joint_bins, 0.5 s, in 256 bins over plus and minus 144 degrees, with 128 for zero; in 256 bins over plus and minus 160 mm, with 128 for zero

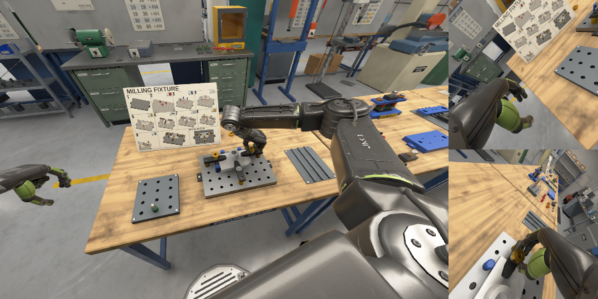R joints 87 45 -101 97 66 -110 146, 476 -325 89, 0 -2 -100, -9 -100 2, 19, tips 9 30 123, 24 66 126, 6 61 123, -10 43 56, -22 41 51. L joints 96 75 -97 106 87 -52 6, 489 333 161, -1 0 -100, -90 43 1, 39, tips 15 -20 124, 24 -74 125, 6 -74 125, -10 -40 66, -21 -39 59. Torso joints 462. Base. Head -23 46. Camera 95 -30 572, 64 -27 -72, -39 -92 0

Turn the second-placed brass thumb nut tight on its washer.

130 126 124 125 133 128 134 11 128 128 128 127 127 127 128 128 128 128 128 128 128 128 128 128 128 128 128 128 128 128 105 128 128 128 128 128 128 128 128 128 128 128 128 128 128 128 128 128 128 128 128 128
